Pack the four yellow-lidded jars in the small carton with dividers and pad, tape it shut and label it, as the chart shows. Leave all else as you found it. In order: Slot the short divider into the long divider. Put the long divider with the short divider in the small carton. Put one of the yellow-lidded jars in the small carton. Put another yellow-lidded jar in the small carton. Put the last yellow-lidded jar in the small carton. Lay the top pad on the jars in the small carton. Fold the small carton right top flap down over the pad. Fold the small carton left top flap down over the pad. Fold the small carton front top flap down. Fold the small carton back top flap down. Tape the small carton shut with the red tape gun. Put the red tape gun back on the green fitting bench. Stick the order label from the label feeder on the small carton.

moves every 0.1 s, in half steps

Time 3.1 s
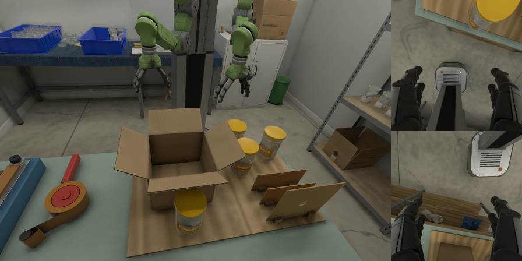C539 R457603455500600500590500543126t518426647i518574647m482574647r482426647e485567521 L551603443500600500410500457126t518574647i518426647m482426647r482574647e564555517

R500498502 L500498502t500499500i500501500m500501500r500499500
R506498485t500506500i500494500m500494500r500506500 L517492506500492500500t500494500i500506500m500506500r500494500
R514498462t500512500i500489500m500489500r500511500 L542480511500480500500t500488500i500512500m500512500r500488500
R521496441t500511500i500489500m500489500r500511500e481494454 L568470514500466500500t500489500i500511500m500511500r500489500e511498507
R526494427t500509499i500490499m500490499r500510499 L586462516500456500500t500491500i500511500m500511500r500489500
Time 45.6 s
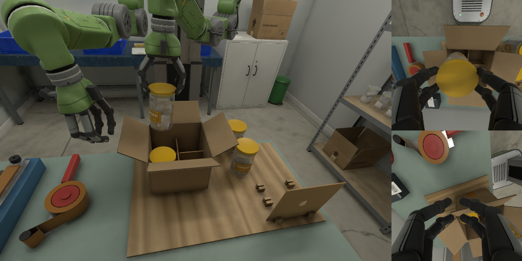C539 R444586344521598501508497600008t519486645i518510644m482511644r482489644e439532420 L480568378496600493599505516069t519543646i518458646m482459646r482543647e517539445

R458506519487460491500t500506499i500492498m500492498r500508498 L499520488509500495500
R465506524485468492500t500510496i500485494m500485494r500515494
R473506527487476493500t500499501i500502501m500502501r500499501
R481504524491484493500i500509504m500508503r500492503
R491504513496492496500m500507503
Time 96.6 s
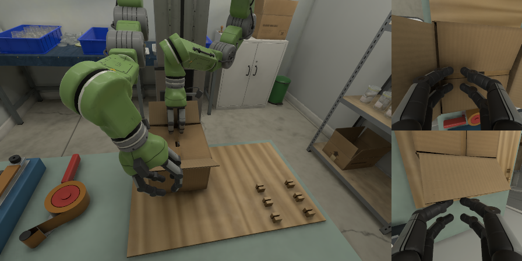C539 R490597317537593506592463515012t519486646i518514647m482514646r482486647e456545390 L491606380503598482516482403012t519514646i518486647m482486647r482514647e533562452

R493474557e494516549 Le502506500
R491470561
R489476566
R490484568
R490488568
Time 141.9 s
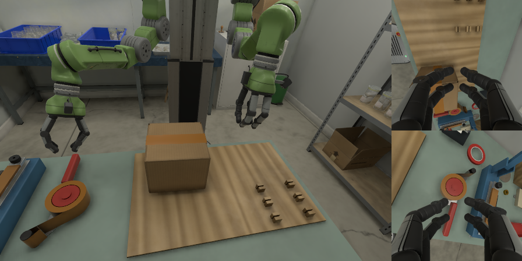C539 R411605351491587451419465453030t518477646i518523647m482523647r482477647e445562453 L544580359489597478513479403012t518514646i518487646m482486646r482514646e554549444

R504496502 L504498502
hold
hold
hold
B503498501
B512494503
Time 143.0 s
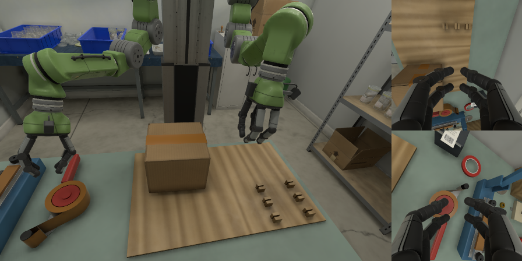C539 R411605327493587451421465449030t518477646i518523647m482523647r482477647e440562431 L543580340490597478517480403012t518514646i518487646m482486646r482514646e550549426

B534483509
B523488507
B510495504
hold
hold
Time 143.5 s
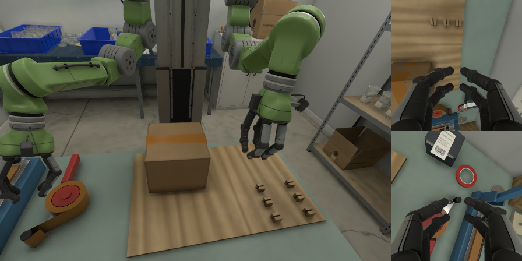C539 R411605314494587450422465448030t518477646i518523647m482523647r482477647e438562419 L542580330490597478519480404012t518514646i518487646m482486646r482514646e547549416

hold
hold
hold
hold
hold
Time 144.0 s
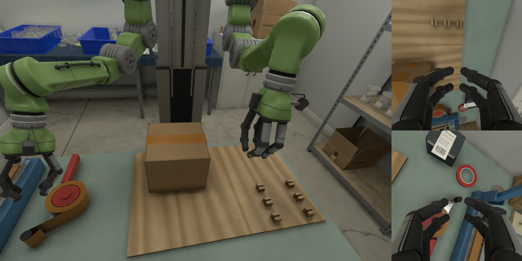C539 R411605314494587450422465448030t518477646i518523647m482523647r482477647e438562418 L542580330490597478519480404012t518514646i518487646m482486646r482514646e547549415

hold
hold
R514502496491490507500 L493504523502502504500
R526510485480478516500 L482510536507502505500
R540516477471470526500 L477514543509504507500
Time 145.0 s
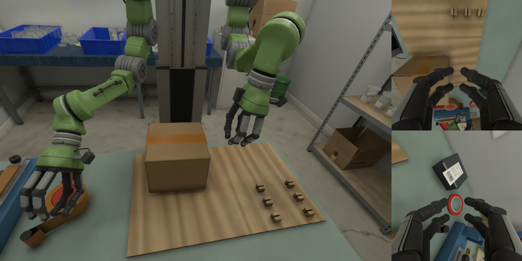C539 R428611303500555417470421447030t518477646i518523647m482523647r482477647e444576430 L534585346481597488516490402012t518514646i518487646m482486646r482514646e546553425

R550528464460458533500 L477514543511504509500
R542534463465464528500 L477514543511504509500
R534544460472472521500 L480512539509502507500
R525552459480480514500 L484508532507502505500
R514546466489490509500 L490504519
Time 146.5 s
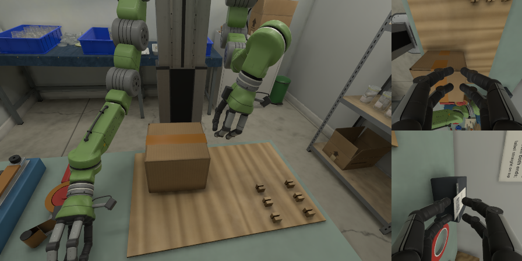C539 R441629282518531407505405469020t518482646i518517646m482517647r482483647e442579410 L527588357474597497513500401012t518514646i518487646m482486646r482514646e545556432

R503496490t500504500i500496500m500495500r500505500
R504494498t500503501i500497501
Rt500502501i500499501m500498501r500502501
R502494502t500504500i500496500m500496500r500504500
Rt500505500i500496500m500495500r500504500
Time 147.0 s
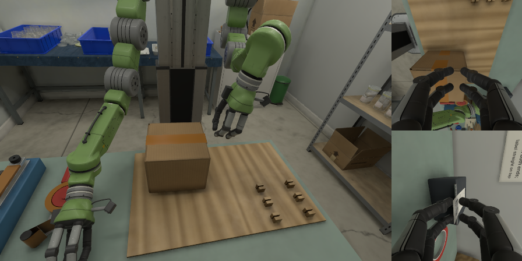C539 R441629280518531407505405469008t518487646i518511646m482511646r482489646e442578408 L527588357474597496513500401012t518514646i518487646m482486646r482514646e545556432

R500494502t500505500i500496500m500496500r500504500
R500490502t500505500i500496500m500496500r500504500
R501476506t500505500i500496500m500496500r500504500
R501460510t500501499i500499499m500498499r500502499
R504448516500496502500t500505497i500492496m500491496r500508496
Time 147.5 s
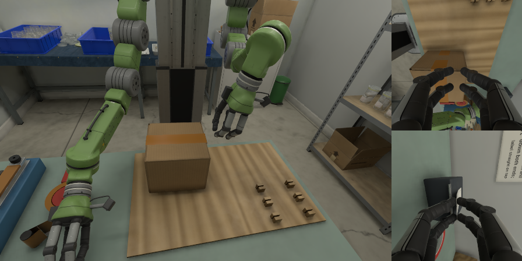C539 R441624280518531407505405469000t518493647i518507647m482507647r482493647e442578411 L527588357474597497513500401012t518514646i518487646m482486646r482514646e545556432

R509440523500492502500t500508495i500486493m500486492r500514492
R520432536500484502500t500510495i500485493m500484492r500516492
R532424549502474502500
R539418556502470504500
R541416558502468504500r500514493
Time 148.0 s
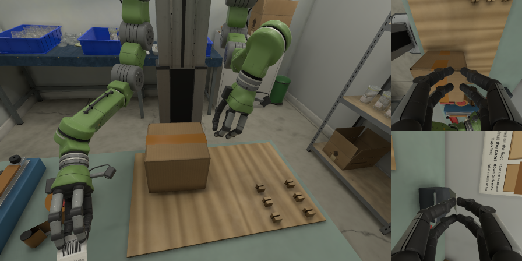C539 R447606291532534412513406469000t518494646i518506645m482506646r482494646e443579422 L527588357474597497513500401012t518514646i518487646m482486646r482514646e545556432

R543420559502464504500
R546424563502460504500
R548434569505456505500
R553446576505450505500
R556462580505444505500
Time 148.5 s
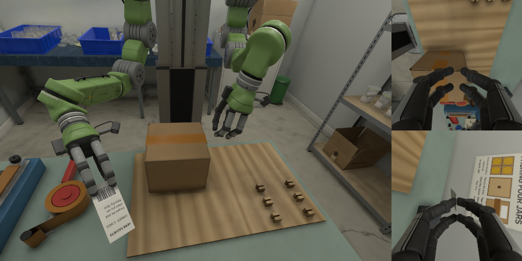C539 R460588309560540430529408473000t518494646i518506645m482506646r482494646e442577427 L527588357474597497513500401012t518514646i518487646m482486646r482514646e545556432

R560474584505440507500
R560484586505438507500
R560490588507438507500
R562490587507438507500
R564490585505438505500
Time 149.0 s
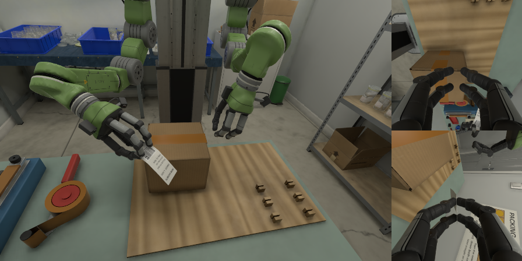C539 R476584333583548472547413488000t518494646i518506645m482506646r482494646e442573424 L527588357474597496513500401012t518514646i518487646m482486646r482514646e545556432

R560490580505440505500
R553492572507446505500
R541494556504458504500
R528494537502472502500
R516496520
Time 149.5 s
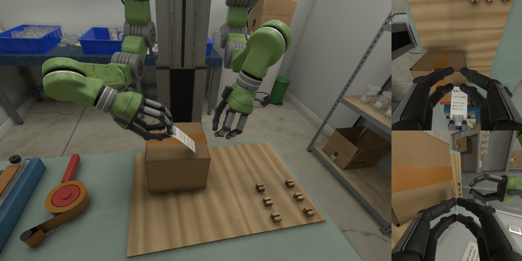C539 R488583351584553509553415506000t518494646i518506645m482506646r482494646e445568420 L527588357474597496513500401012t518514646i518487646m482486646r482514646e545556432

R507498507500494500500
hold
R500498502
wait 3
R500498504
hold
hold
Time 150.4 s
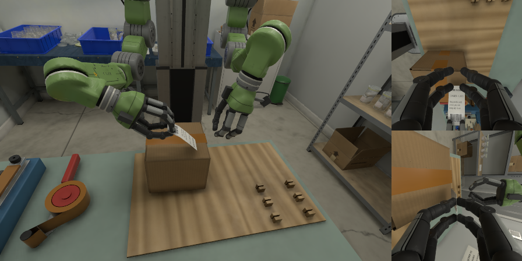C539 R489583352584553511553415507000t518494646i518506645m482506646r482494646e445568420 L527588357474597496513500401012t518514646i518487646m482486646r482514646e545556432

R500500502
hold
R500508504 L490502501
R502526504 L470508499
R498536504 L455512497
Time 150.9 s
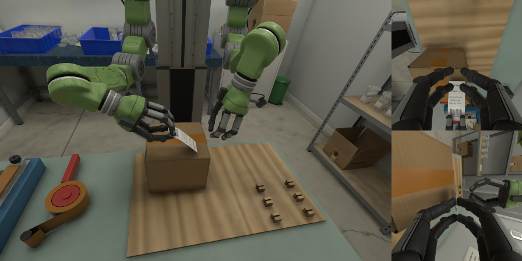C539 R489587352584553511553415507000t518494646i518506645m482506646r482494646e445569420 L523590357474597496513500401012t518514646i518487646m482486646r482514646e544556431

R488538501500500502500 L449514494
R482534500 L449514494
R482532500498500504500 L449514496
R484530502499500506500 L449514496
R488528501499500506500 L449514496
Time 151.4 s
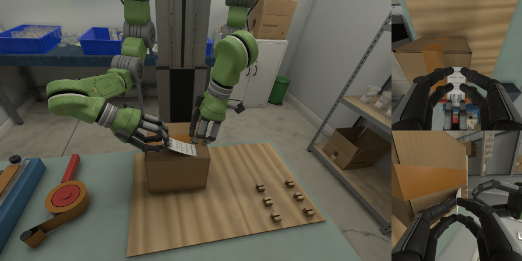C539 R484596351582556511555417507000t518494646i518506645m482506646r482494646e444571421 L508594354475597497513500401012t518514646i518487646m482486646r482514646e539559428

R492522503 L453516497
R496508502500502504500 L459522497
L470526497
R502498502 L480526500
L490524501
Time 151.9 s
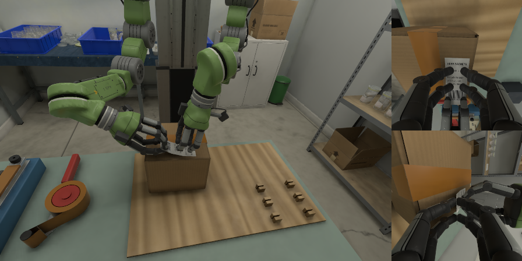C539 R483599351581557510557418507000t518494646i518506645m482506646r482494646e444572421 L499601353475597497513500401012t518514646i518487646m482486646r482514646e535562427

L498520502
Rt500504498i500493497m500492497r500507497 L500514502
Rt500501500i500500501m500499500r500501500
Rt500499500i500501500m500501500r500499500 L502508504
Rt500498500i500502500m500502500r500498500
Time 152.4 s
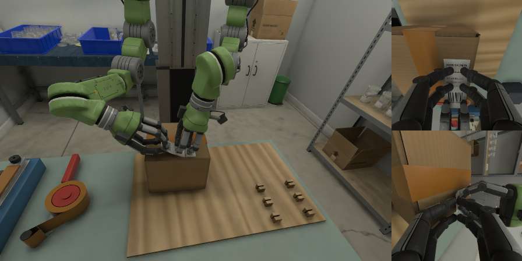C539 R483598352581557510557418507000t518493646i518507646m482507646r482493646e444572421 L499602353475597496513499401011t518514646i518486646m482486646r482514646e534563427

Rt500498499i500502499m500502499 Lt500500501
Rt500497500i500503500m500503500r500497500 Li500499501
Rt500490500i500509500m500509500r500490500
Rt500485501i500512501m500512501r500485500
Rt500486501r500485500
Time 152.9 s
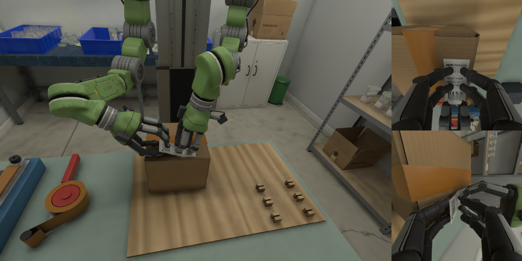C539 R484599352581557510557418507021t518480646i518517646m482517646r482480646e444572421 L499602353475597496513499401011t518513647i518486646m482486646r482514646e534563427

Rt500490500r500489500
hold
Rt500498500i500498500m500498500r500498500 Lt501501500
Rt500506499i500491497m500491497r500508498
Rt500513497i500485495m500485495r500515496 Li500499501
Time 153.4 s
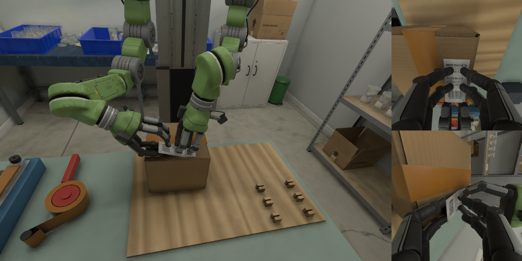C539 R484599352581557511557418507021t518477646i518515645m482515645r482479646e444572421 L499602353474597496513499401011t519514646i518486646m482486646r482514646e534563427

Rt500513497i500485494m500485494r500517495
Rt500499501i500509502m500509502r500497501 Lt500501501
Rt500494503r500491503
Ri500513504r500488504 Li500499502
Rr500492503 Lt500502501
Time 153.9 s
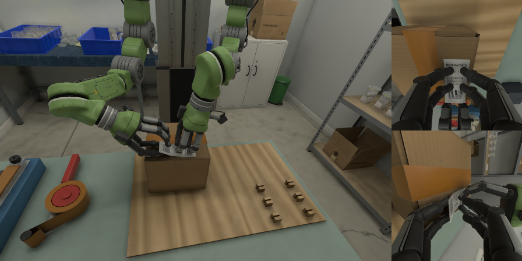C539 R483598352581557510557418507025t518479647i518520646m482520646r482479647e444572421 L499602353475597496513499401011t519514647i518487647m482486646r482514646e534563427

Ri500502501r500495501
hold
Rr500502499 Li500498501
hold
R500500500t500501499r500503499 Li500497501
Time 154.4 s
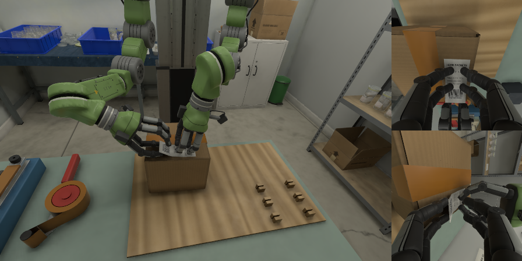C539 R483598352581557510557418507026t518479647i518521647m482521646r482478647e444572421 L499602353475597496513499401011t519514647i518487647m482486646r482514646e534563427

hold
hold
Li500497501
Rt500499501
hold
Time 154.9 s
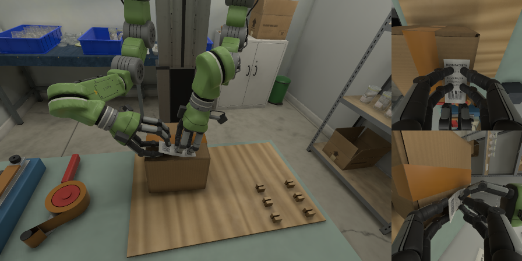C539 R483599351581557510557418507026t518479646i518521647m482521646r482479646e444572421 L499602353475597496513499401011t519514647i518486646m482486646r482514646e534563427

R496500500
R492500501 Li500497501
R490498499
R488498499
R488498499
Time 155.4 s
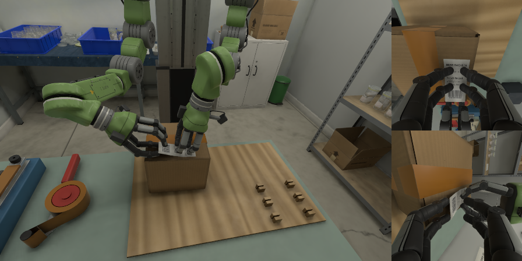C539 R481599351581557510557418507026t518479647i518521647m482521646r482479646e443571420 L499602353475597496513499401011t519513647i518486646m482486646r482514646e534563427

R488500501
R488500501
R490498501
R496498500
Lt500503500
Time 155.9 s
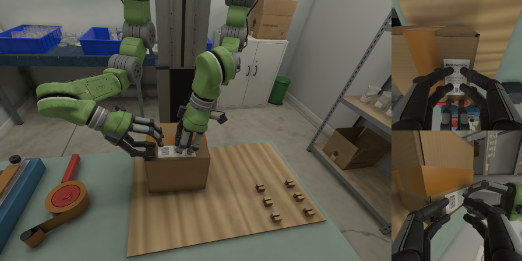C539 R478599351581557510557418507026t518479647i518521647m482521646r482479646e442571419 L499602353475597496513499401011t519513647i518486646m482486646r482514646e534563427

hold
Li500496502
R498498500
R480492498 L508508503t500499500i500502500m500504499r500496499
R459486495t500498500i500503500m500503501r500497500 L513506505t500494498i500509497m500510496r500490496
R444478488t500492500i500508500m500509501r500492500 L517506504t500490496i500515494m500515494r500485494
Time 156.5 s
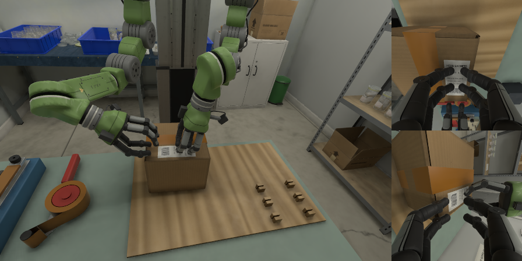C539 R473597350581557510557418507027t518478647i518521647m482521646r482478646e441569418 L500602353474597496513500401008t518513645i518489645m482490645r482510645e535564427

R436472483t500487500i500514500m500514500r500487500 L515504504i500512495m500511495r500489495
R431468482t500484500i500517500m500517500r500483500 L504494504t500505503i500492503m500492503r500508503
R434466484t500486500i500515500m500514500r500485500 L490484503m500492503r500508503
R448472488m500509500 L470486499
R465482492 L458494499
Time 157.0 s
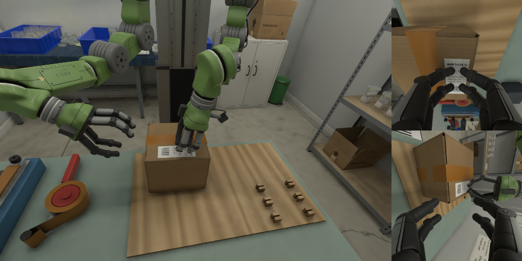C539 R456590345582557510557418506067t518458647i518541647m482541647r482459647e433557410 L498601353474597496513500401010t518513647i518488646m482487646r482513646e534563427

R484492498e491468489 L458498499e489500491
R496496502e498484496 L466500498e484492488
R502498504 L480508498
L492514501
L498510502
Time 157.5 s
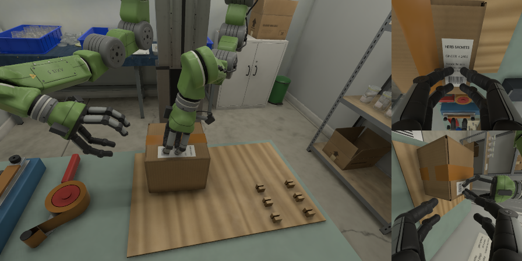C539 R454589344581557510557418507070t518457647i518543647m482542647r482457647e432553409 L490602352475597496513500401010t518513646i518487646m482486646r482514646e530562425

hold
L492498503
L482490502
L470490497t500501500
L464496498
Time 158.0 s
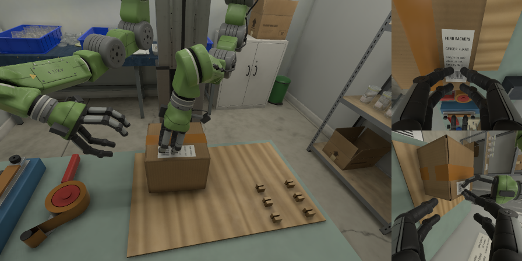C539 R454589344581557510557418506070t518457647i518543647m482542647r482457647e432553409 L486601351475597497513500401011t518514647i518487646m482486646r482514646e528561424

L472506499
L486512502
L490508501
L486508502
L482506502i500499501
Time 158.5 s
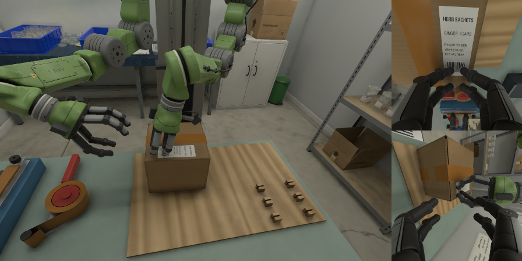C539 R454589344581557510557418507070t518457647i518543647m482542647r482457647e432553409 L480602351475597496513499401010t519513646i518487646m482486646r482514646e525560422

L480506502i500498501
L488506501t500501501
L498502502i500497501
L502484504
L509462505t500506501i500493501m500497500r500503500
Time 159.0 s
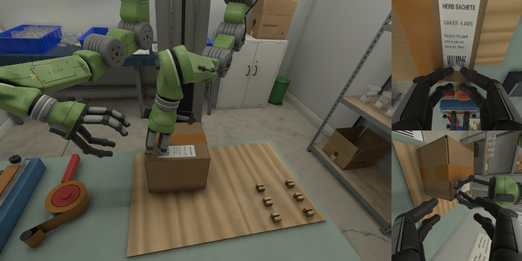C539 R454589344581557510557418506070t518457647i518543647m482542647r482457647e432553409 L477601350475597497513500401012t519514647i518486646m482486646r482514646e524559421

L525448505498500500500t500510500i500491500m500491500r500509500
L544452511496500500500t500513500i500487500m500486500r500514500
L568464516494500501500t500515500i500485500m500483500r500517500
L589474518492502499500t500516500i500483500m500482500r500518500
L597478519492502499500t500515500i500484500m500484500r500516500
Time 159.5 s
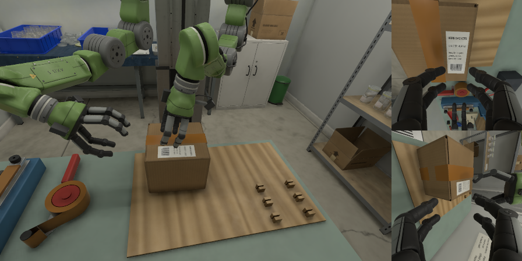C539 R454589344581557510557418507070t518457647i518543647m482542647r482457647e432553410 L491591353474596492513495401049t519533647i518468647m482468647r482532647e531559426

L599480521492500497500m500489500r500511500
L601482521492500497500
L599482519492500497500
L593482517492500497500
L584484516492500499500
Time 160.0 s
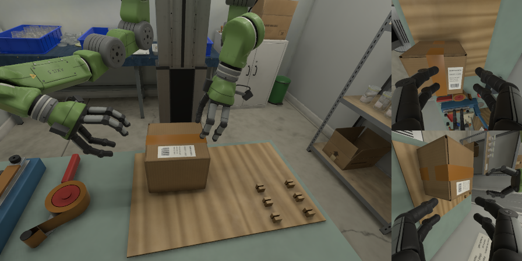C539 R454589344581557510557418507070t518457647i518543647m482542647r482457647e432553409 L517585358476596483513486402069t519543647i518457647m482458647r482543647e542561436

L566488512494500499500
L543490509
L523496505
L508500503500500498500
hold
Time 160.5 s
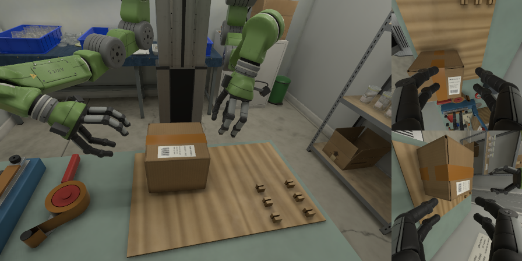C539 R454589344581557510557418507070t518457647i518543647m482542647r482457647e432553409 L528584359476595480512483402069t519543647i518457647m482457647r482543647e545561439

hold
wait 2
R502498504
R502496504
hold
hold
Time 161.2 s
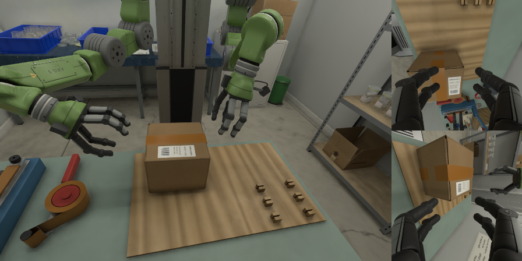C539 R454589344581557510557418507070t518457647i518543647m482542647r482457647e432553410 L527584359477595480512483402069t519543647i518457647m482457647r482543647e545561439

hold
hold
hold
hold
hold
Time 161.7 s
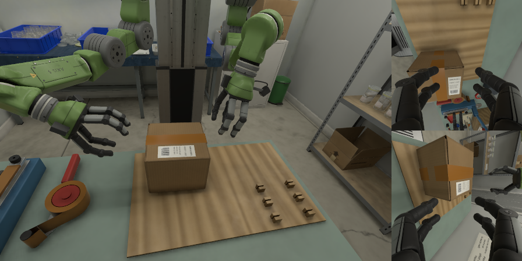C539 R454589344581557510557418507070t518457647i518543647m482542647r482457647e432553410 L527584359477595480512483402069t519543647i518457647m482457647r482543647e545561439

hold
hold
hold
hold
hold
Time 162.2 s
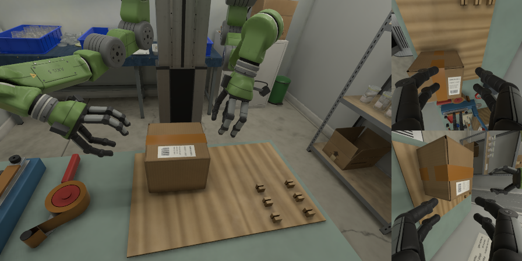C539 R454589344581557510557418507070t518457647i518543647m482542647r482457647e432553410 L527584359477595480512483402069t519543647i518457647m482457647r482543647e545561439

done
